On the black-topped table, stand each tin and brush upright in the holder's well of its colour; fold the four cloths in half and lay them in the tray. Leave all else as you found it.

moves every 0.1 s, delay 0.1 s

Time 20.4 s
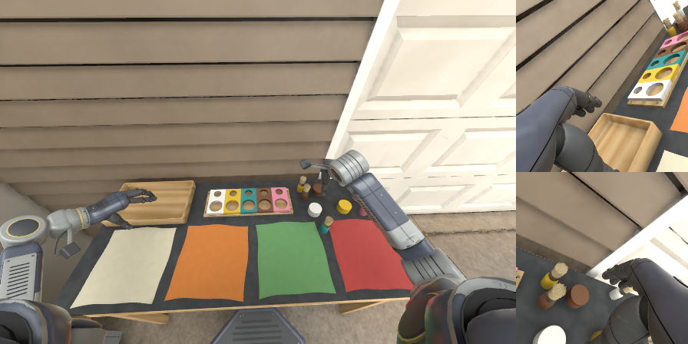C545 R565625355506600505525494597096t515488623i521606624m504606625r487607622l472604602e603610275 L403630326525591534445542428096t515512623i521394624m504394625r487393622l472396602e403617225

R499517489497503503500e505500491
R499514491497502503500e504499493
R500510493498502502500e503499495
R500506495499501501500e502500497
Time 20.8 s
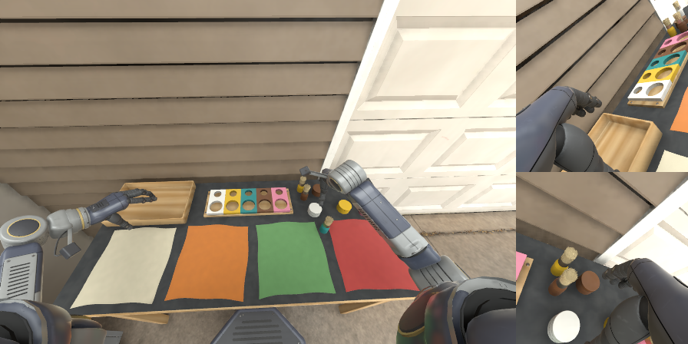C545 R565633351501600501529499596096t515488623i521606624m504606625r487607622l472604602e605610270 L403630326525591534445542428096t515512623i521394624m504394625r487393622l472396602e403617225

R500502497e501500499
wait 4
R501499499
hold
hold
hold
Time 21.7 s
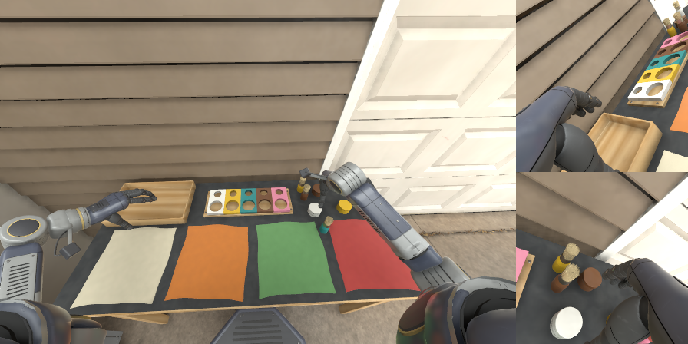C545 R565634350500600500530500596096t515488623i521606624m504606625r487607622l472604602e606610269 L403630326525591534445542428096t515512623i521394624m504394625r487393622l472396602e403617225

hold
Ri501500500r500492501l500499501
Ri502500500m501500500r500462496l502480507
Ri502500500m502500500r502437471l505448498
Rm502500500r502446450l507437471
Rr502473451l505458452
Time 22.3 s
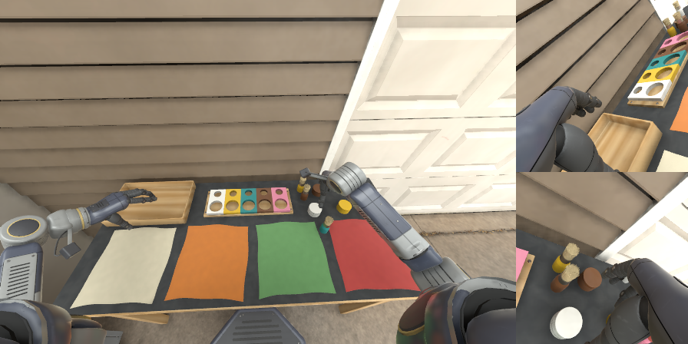C545 R565634350500600500530500596096t515488623i523605624m505606625r488553606l475566607e606610269 L403630326525591534445542428096t515512623i521394624m504394625r487393622l472396602e403617225

Rr501495473l502486464
Rl500501482
Rr500501497l500501496
R500503498t500508501i501489501m500492500l501501496
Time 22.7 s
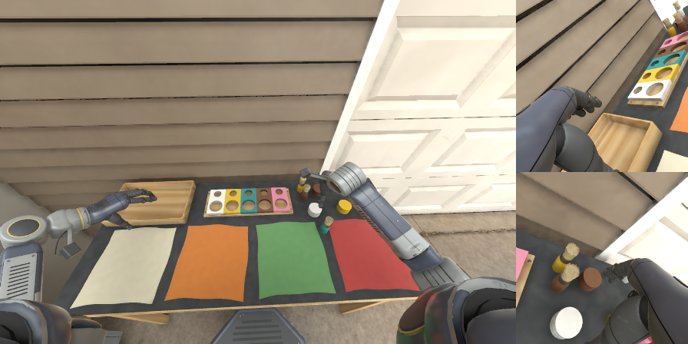C545 R565634350500600500530500596096t515488623i523606624m506606625r490540568l478539562e606610269 L403630326525591534445542428096t515512623i521394624m504394625r487393622l472396602e403617225

R500511498t500512501i501485501m500488500
R501517499t500512501i500487500m500488500
R501520499t500505500i500496500m500495500
R501521498t500505500i500498500m500495500
